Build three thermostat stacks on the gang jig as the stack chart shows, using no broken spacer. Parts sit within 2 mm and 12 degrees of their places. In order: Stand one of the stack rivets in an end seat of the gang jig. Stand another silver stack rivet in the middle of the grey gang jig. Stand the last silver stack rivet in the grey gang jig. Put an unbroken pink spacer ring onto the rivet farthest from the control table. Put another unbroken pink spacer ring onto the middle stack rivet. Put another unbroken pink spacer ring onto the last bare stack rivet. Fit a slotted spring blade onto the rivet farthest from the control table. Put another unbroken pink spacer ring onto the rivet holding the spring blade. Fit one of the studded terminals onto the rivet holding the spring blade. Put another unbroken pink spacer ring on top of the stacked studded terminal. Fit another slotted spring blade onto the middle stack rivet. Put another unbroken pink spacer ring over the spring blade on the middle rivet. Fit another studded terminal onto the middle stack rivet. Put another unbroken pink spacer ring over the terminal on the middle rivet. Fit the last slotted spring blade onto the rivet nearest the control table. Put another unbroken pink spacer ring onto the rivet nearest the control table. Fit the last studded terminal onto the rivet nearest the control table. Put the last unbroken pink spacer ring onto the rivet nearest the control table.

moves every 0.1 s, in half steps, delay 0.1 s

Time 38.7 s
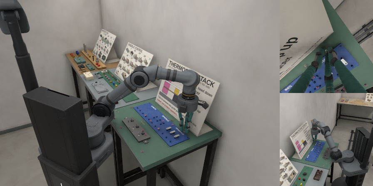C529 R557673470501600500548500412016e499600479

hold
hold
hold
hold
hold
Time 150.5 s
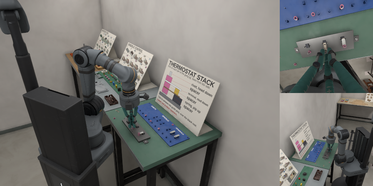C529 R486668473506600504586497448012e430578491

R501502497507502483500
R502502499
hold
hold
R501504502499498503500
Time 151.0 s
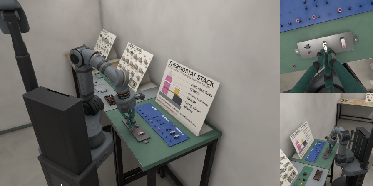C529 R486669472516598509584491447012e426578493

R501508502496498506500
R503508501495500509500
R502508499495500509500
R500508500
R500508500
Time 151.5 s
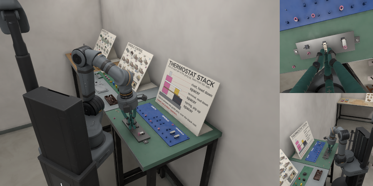C529 R487670473511599506585494448012e429578492

hold
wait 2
R500502500500500500510
R500502500500500500507
hold
hold
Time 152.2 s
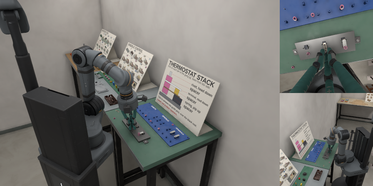C529 R487671472510599506585494448012e429578492

hold
hold
hold
hold
R501492502
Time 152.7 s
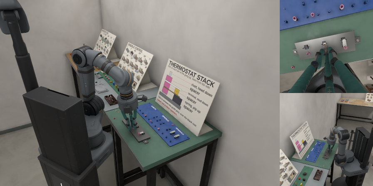C529 R487671472510599506585494448019e429578492

R501474502
R491464509500494500500
R472468525496486502500
R454478542495478504500e441502498
R445490551495472504500e435502485
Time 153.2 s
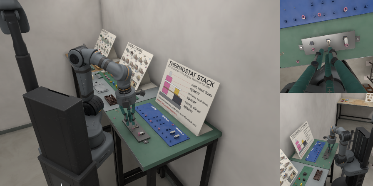C529 R483664476509599505589494454019e424578493

R441496553495470504500e438502477
R442500555496470506500e444500472
R443502557496472506500e456498464
R444504554496472506500e465498459
R447508550498474505500e475498463
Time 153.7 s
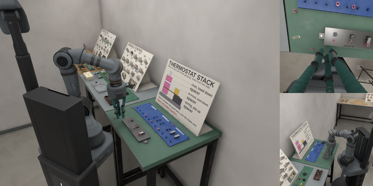C529 R467664491504600502598497480019e408578486

R455514544498476505500
R467520532500482504500
R479524521501490502500
R489520510501494502500
R495510504
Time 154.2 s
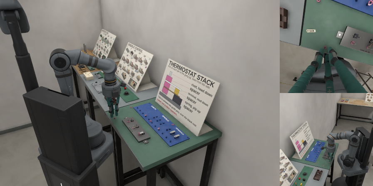C529 R458668499501600500600499496019e404578480

hold
hold
hold
R501504502500494500500
R502508504500486500500
R502512504500480500500
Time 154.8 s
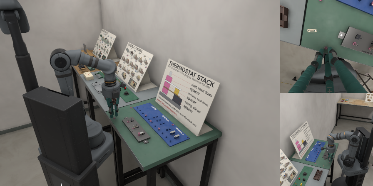C529 R458669500500600501600500499019e405578480

R503514505500478500500
R503514505500480500500
R502516504500484500500
R501516502
R500514500
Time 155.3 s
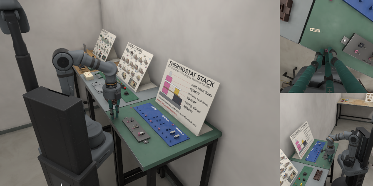C529 R458673501500600500599500516019e407578481

hold
hold
hold
R500500500500498500481
hold
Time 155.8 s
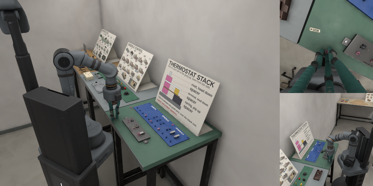C529 R458675501500600500599500517019e408578481

hold
hold
hold
hold
hold
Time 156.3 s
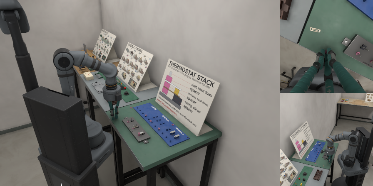C529 R458675501500600500598500518010e408578481

hold
R502488499500502500500
R505470496500504500500
R515456486499510503500
R531454472496522506500
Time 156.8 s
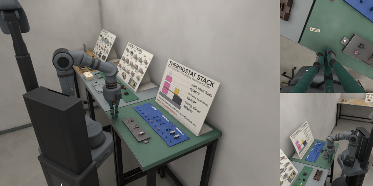C529 R459672501500600501599500517010e407578481

R544462463494530510500
R549476458492532511500
R550488456491532509500
R547496455491534509500
R548500457491534509500
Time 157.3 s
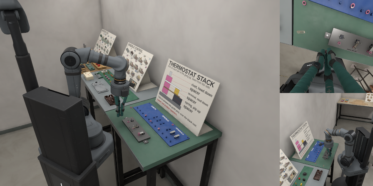C529 R469663491492600497599507492010e418578486

R549502458490532507500
R549502458490530507500
R546502458489532505500
R543504461489530505500
R537506466491524504500
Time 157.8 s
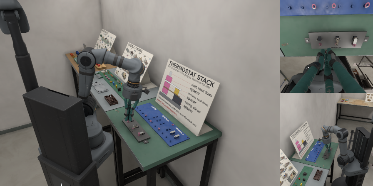C529 R481663481484598492593513464010e437579488

R529508473493518504500
R518512482495512503500
R511512490496508500500
hold
hold
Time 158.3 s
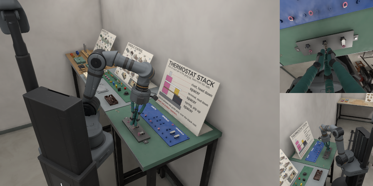C529 R489666474478597489584513447010e448581488

R498500501
hold
R500502500
R500504500
R500506500
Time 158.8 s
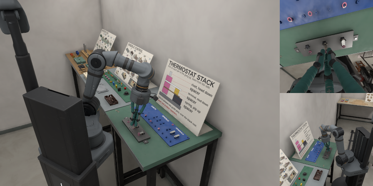C529 R489666474479597489584512446010e448581488

R497504499
R495502498
hold
R497502499504500494500
R496502497508500485500e462498490
